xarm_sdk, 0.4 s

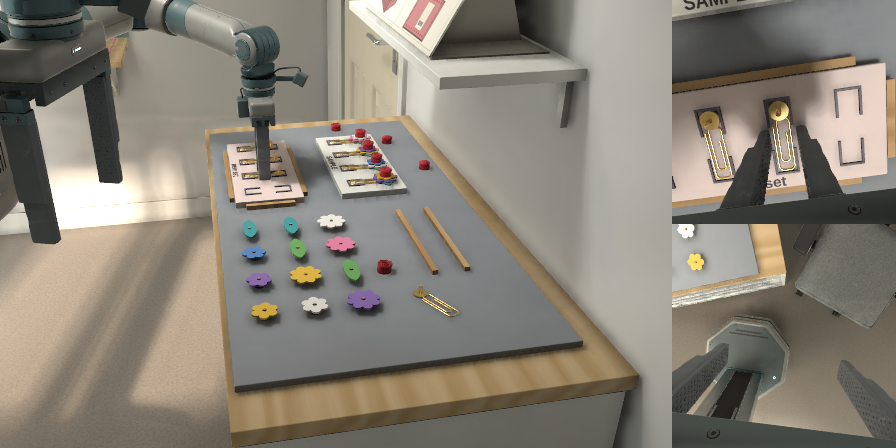R 396 -195 311, 0 0 -100, 0 -100 0, 128. L 394 525 38, 0 0 -100, 34 -94 0, 30. Base. Camera 753 -792 616, -14 88 -46, 99 15 -1
right.set_servo_cartesian([396.2, -194.9, 311.4, 180.0, 0.1, 0.0])
right.set_gripper_position(850)
left.set_servo_cartesian([393.7, 524.7, 38.1, 179.9, 0.0, 19.7])
left.set_gripper_position(200)
base.move(0.0, 0.0, 0.0)

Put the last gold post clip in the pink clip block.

right.set_servo_cartesian([396.0, -194.3, 311.7, 180.0, 0.1, 0.0])
left.set_servo_cartesian([425.7, 486.8, 79.8, 180.1, -2.0, 19.7])
base.move(-0.1, 0.0, 0.0)
